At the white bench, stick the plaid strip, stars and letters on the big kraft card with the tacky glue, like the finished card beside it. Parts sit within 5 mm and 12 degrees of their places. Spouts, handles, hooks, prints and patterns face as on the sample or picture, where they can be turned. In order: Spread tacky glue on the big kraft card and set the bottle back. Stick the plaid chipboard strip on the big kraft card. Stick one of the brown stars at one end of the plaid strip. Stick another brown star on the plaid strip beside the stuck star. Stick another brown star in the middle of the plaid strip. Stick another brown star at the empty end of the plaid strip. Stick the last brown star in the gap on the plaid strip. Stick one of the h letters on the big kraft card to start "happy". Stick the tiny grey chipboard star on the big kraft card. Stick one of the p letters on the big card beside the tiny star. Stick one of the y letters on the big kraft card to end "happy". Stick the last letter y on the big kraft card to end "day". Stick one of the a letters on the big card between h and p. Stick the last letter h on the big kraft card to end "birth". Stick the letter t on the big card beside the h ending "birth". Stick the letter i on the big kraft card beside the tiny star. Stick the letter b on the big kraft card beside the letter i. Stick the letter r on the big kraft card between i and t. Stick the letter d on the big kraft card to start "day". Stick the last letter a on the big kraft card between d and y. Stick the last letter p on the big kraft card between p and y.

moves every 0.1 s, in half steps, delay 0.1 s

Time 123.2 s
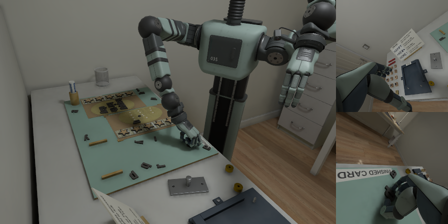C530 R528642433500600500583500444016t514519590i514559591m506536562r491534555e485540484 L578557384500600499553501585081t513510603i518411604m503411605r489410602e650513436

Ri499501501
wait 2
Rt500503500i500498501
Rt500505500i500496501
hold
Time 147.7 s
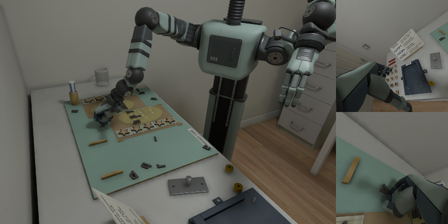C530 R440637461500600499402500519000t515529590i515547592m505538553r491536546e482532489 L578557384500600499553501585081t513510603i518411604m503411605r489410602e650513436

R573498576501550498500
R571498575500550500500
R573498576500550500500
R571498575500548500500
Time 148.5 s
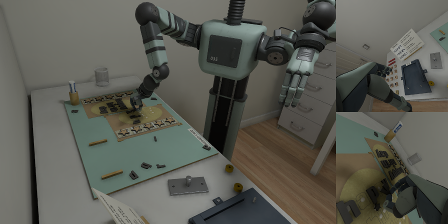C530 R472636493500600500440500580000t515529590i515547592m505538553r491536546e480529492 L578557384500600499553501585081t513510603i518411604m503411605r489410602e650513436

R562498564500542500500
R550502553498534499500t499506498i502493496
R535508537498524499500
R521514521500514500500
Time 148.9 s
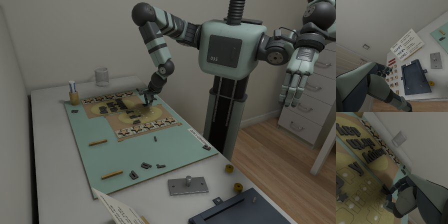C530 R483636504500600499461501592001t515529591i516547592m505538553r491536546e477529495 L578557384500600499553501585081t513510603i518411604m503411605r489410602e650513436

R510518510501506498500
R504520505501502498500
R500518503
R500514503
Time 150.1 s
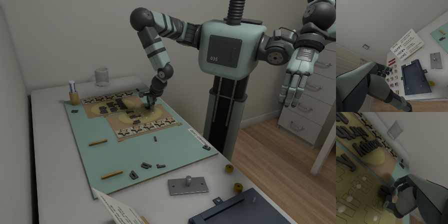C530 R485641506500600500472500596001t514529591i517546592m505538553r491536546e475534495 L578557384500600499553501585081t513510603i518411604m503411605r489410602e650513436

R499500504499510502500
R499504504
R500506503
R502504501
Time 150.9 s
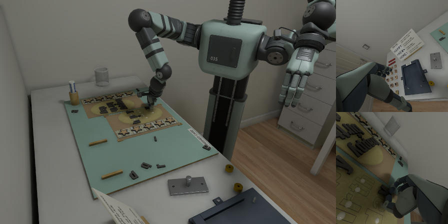C530 R484641506500600499477501597001t515529591i517546592m505538553r491536546e473535496 L578557384500600499553501585081t513510603i518411604m503411605r489410602e650513436

R499502502500502500500t500499500i500501500
hold
Rt500498500i500501500
Ri500502500
Rt500496500i500504500
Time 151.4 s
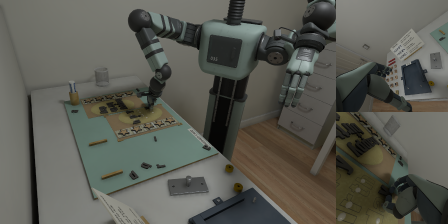C530 R484642506500600500478500597003t515527591i517548592m505538553r491536546e473536496 L578557384500600499553501585081t513510603i518411604m503411605r489410602e650513436

Rt500497500
Rt500499500i499504500m500499504r500499504
Rt500501500i498502500m500500505
R500498503m500500505r501499504
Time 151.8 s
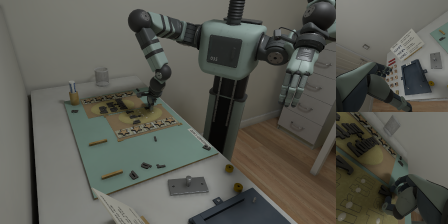C530 R484642506500600500478500597007t515525591i517552592m505537555r491535548e473536496 L578557384500600499553501585081t513510603i518411604m503411605r489410602e650513436

R500488503m500500505r501499505
R500480503m500499504
R500474503m500499504r500499504
R500470503
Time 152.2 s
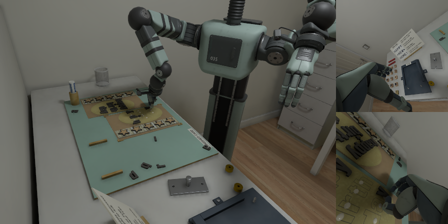C530 R484638506500600499477501597006t514526591i515552592m505537561r492534554e473532497 L578557384500600499553501585081t513510603i518411604m503411605r489410602e650513436

R500476503
R500484503
R500492500
R500496500
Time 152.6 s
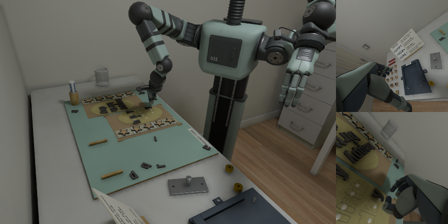C530 R484634506500600499477500597006t514526591i515552592m505536562r492534555e473529499 L578557384500600499553501585081t513510603i518411604m503411605r489410602e650513436

hold
R500500503
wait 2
R487500500500494500500t500497500i499504500
R470500497500486500500t500493500i499507500
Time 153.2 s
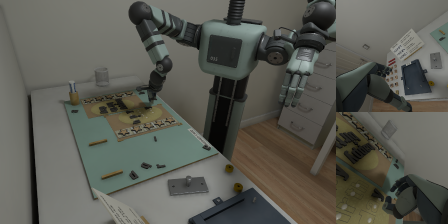C530 R484634506500600500477500597006t514526591i515553592m505536563r492534555e474529499 L578557384500600499553501585081t513510603i518411604m503411605r489410602e650513436

R451500495500478500500t499490501i498510500
R438502493498472499500t499491500i499508500
R420502489498466499500
R407502487500460500500
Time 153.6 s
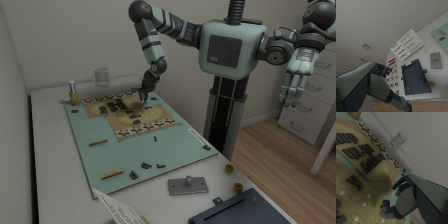C530 R470635504501600499456501590022t514515591i514563592m505536563r492534555e473527501 L578557384500600499553501585081t513510603i518411604m503411605r489410602e650513436

R401502485500456500500i500501500
R398502485500456500500
R397502487500454500500
R398502485499454502500
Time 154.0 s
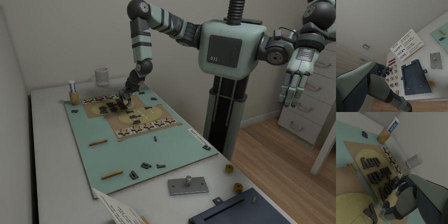C530 R447635500501600500429501571023t514514591i514564592m505536563r492534555e471527504 L578557384500600499553501585081t513510603i518411604m503411605r489410602e650513436

R398502485499454502500
R398502485500454500500
R400502486500454500500
R401502485499456502500
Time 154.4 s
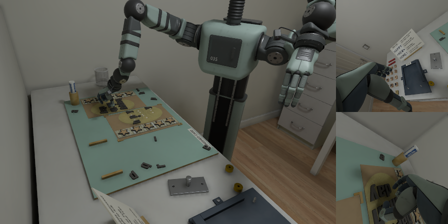C530 R424636496501600500409501542023t514514591i514564592m505536563r492534555e467528510 L578557384500600499553501585081t513510603i518411604m503411605r489410602e650513436

R401504485499456502500
R405504486500456500500
R417502487500460500500
R430500490500468500500
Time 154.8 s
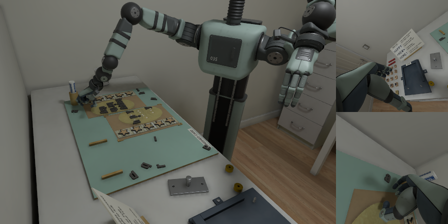C530 R403637493500600500401500512023t514514591i514564592m505536563r492534555e462532515 L578557384500600499553501585081t513510603i518411604m503411605r489410602e650513436

R448500493500476500500
R464500495497482500500
R475498496497488500500
R484498498500492500500
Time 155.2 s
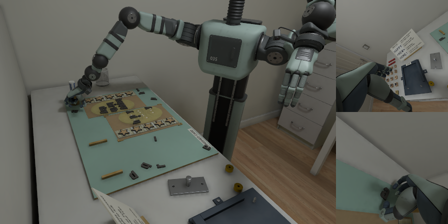C530 R394637491500600499400500497023t514514591i514564592m505536563r492534555e460536517 L578557384500600499553501585081t513510603i518411604m503411605r489410602e650513436

hold
hold
R502498501
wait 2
R502508501
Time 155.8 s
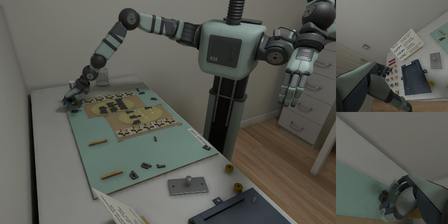C530 R393637491500600500400500495023t514514591i514564592m505536563r492534555e460537517 L578557384500600499553501585081t513510603i518411604m503411605r489410602e650513436

R502518501
R502522501
R502520501
R502516501
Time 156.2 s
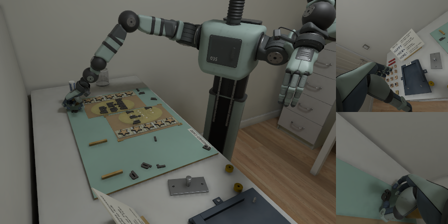C530 R393641491500600500400500496023t514514591i514564592m505536563r492534555e459541516 L578557384500600499553501585081t513510603i518411604m503411605r489410602e650513436

R502510501
R503504502
hold
hold
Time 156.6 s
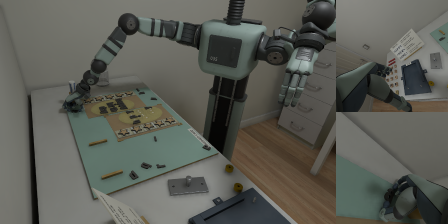C530 R392643491500600499400500496023t513514591i514564591m505536563r492534555e459542516 L578557384500600499553501585081t513510603i518411604m503411605r489410602e650513436

Rt500502500i500499501
Rt500505500i500495501
hold
Ri501495500
Ri501495500
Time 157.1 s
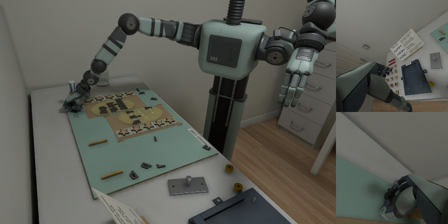C530 R392643491500600499400500496017t513519591i514560591m505536563r492534555e459542516 L578557384500600499553501585081t513510603i518411604m503411605r489410602e650513436

Rt501502500i501495500
Rt500498500i500499500
Rt500501499i500498499m500500499r500500499
Rt500504498i500496498m500500497r500500497
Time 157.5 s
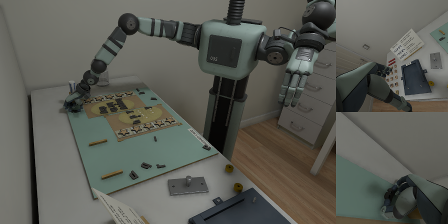C530 R392643491500600499400500496016t514518591i514558591m505536562r492534555e459542516 L578557384500600499553501585081t513510603i518411604m503411605r489410602e650513436

R503502502t500506498
R503500502i501494499m500500497
R503494502t501506499m500500497r500500498
R502486501r500500498
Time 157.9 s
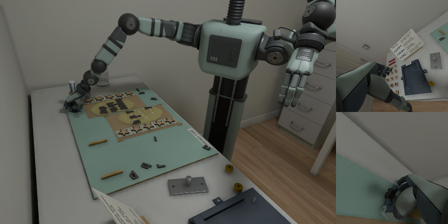C530 R393643491500600499400500495015t514520590i514558591m505536559r492534552e459542516 L578557384500600499553501585081t513510603i518411604m503411605r489410602e650513436

R502478501i501493498m500500497r500500498
R502472501t500507498i501493498r500500498
R502474501
R502482501m500500498r500501498
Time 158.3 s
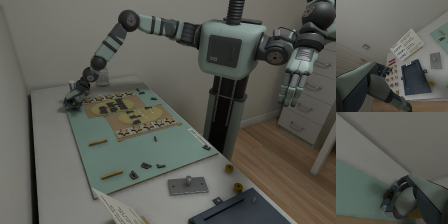C530 R393638491500600499400500495015t514520591i514557592m505536556r492534550e460538517 L578557384500600499553501585081t513510603i518411604m503411605r489410602e650513436

hold
hold
Ri501493497m500501498r500501499
R502496501
R504496501
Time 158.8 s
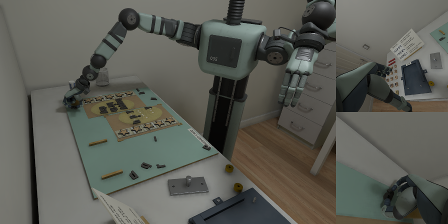C530 R393637491500600500400500495015t514520591i514557592m505537553r492535548e460537517 L578557384500600499553501585081t513510603i518411604m503411605r489410602e650513436

R516494499499496502500r500501499
R531492496499494502500
R556492492500492500500
R577496488500488500500
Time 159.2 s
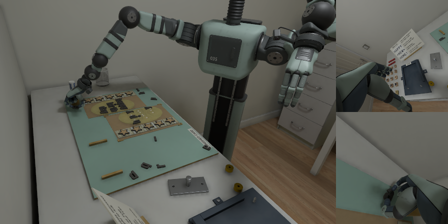C530 R397636490500600499400500492015t514520591i514557592m505538553r492536547e461533517 L578557384500600499553501585081t513510603i518411604m503411605r489410602e650513436

R593498483500486500500
R606498480500484500500
R610498478500482500500
R610498478500482500500
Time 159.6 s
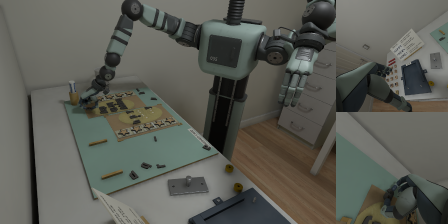C530 R415636487500600499401499483015t514520591i514557592m505538553r492536547e464527516 L578557384500600499553501585081t513510603i518411604m503411605r489410602e650513436

R607500481501482498500
R609500480501484498500e522488471
R607500481500484500500e525492464
R610500481500482500500
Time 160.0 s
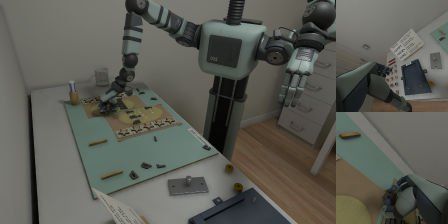C530 R442636481500600499405500468015t514520591i514557592m505538553r492536547e471521508 L578557384500600499553501585081t513510603i518411604m503411605r489410602e650513436

R602500482500484500500
R588500484498486499500
R565504487498490499500
R545510494501494498500
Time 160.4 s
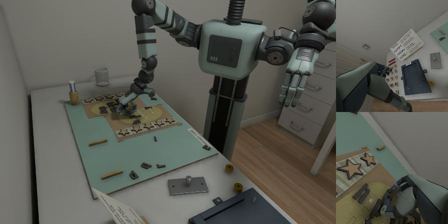C530 R463636477500600499409499457015t514520591i514557592m505538553r492536547e479522498 L578557384500600499553501585081t513510603i518411604m503411605r489410602e650513436

R524516498501496498500
R510520500
R502518501
R499512502
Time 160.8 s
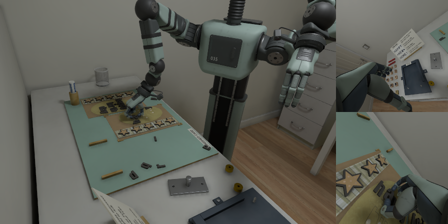C530 R468640476501600499411500455015t514520591i514557592m505538553r492536547e480525494 L578557384500600499553501585081t513510603i518411604m503411605r489410602e650513436

R499506502499500502500
hold
R500500503
hold
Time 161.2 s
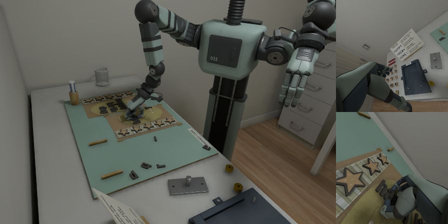C530 R467641476500600499411499455015t514520591i514557592m505538553r492536547e480526493 L578557384500600499553501585081t513510603i518411604m503411605r489410602e650513436

hold
hold
Rt500503499i501496499
Rt500501500i500499500
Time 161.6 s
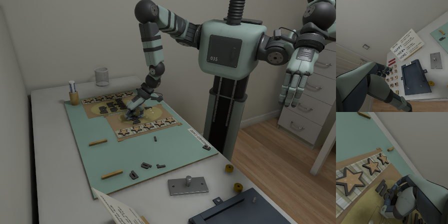C530 R467641476500600499411499455015t514520591i514557592m505538553r492536547e480526493 L578557384500600499553501585081t513510603i518411604m503411605r489410602e650513436

Rt500499500i500501500
hold
Rt500498500i500502500
Rt500498500
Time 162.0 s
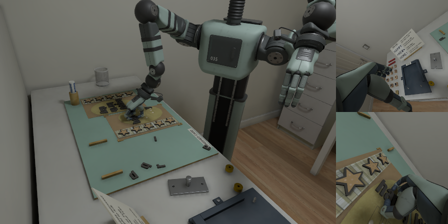C530 R467641476500600499411499455016t514519591i514558592m505538553r492536547e480526493 L578557384500600499553501585081t513510603i518411604m503411605r489410602e650513436

Rt499496500i499505500m500500502r500499502
Rt500497500m500500505r500499504
Rm500498506r500498505
Rt500500499m500499506r500499505
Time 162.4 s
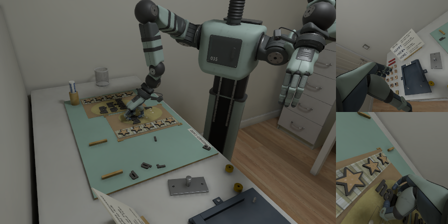C530 R467641476500600499411499455022t513515591i513563592m505537556r492535550e480526493 L578557384500600499553501585081t513510603i518411604m503411605r489410602e650513436

R500494503m500500505r500499504
R500484503r500500503
R500472503
R499458502r500500501
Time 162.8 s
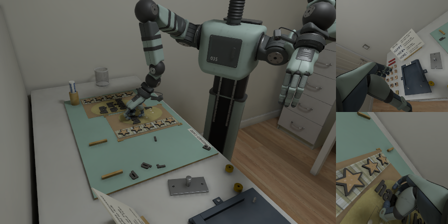C530 R467640476500600499411500455022t513515590i513563592m505537561r492534554e481525494 L578557384500600499553501585081t513510603i518411604m503411605r489410602e650513436

R500454503
R500462503502500501500
R500470500
R500478500
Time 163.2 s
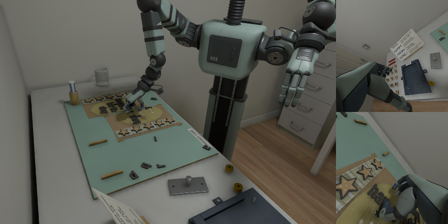C530 R467631476500600499411499455022t513515590i513563592m505537562r492534555e483517498 L578557384500600499553501585081t513510603i518411604m503411605r489410602e650513436

R500486503
hold
hold
hold
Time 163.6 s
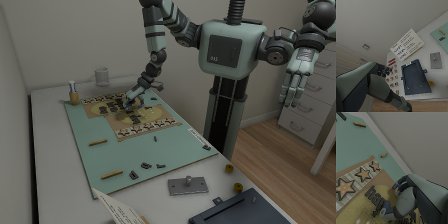C530 R467628476499600500411499455022t513515590i513563592m505537562r492534555e484514500 L578557384500600499553501585081t513510603i518411604m503411605r489410602e650513436

B500500499
B501503493
B503509480
R500500500 B505516465
B508522452
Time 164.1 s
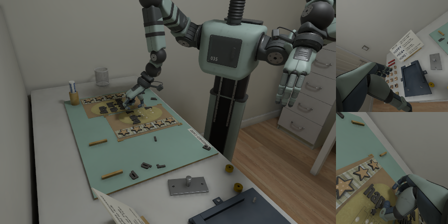C530 R467628479500600500409499459022t513515590i513563592m505537562r492534555e484514502 L574557383500600499556501583081t513510603i518411604m503411605r489410602e647513429

B510526442
B511529434
B511531430
B512532428
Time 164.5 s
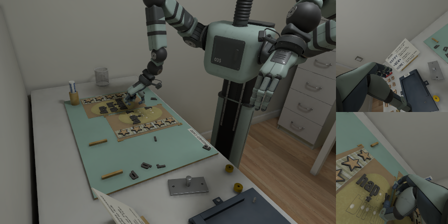C530 R467628490499600500403499476022t513515590i513563592m505537562r492534555e489514511 L554557375500600500570501571081t513510603i518411604m503411605r489410602e634513408

B512531429
B511528434
B510525442
B508521453
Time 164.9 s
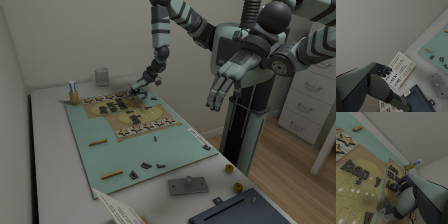C530 R469628504499600500400499497022t513515590i513563592m505537562r492534555e495514519 L531557373499600500584501555081t513510603i518411604m503411605r489410602e615513388

B505515465
B503509478
hold
hold
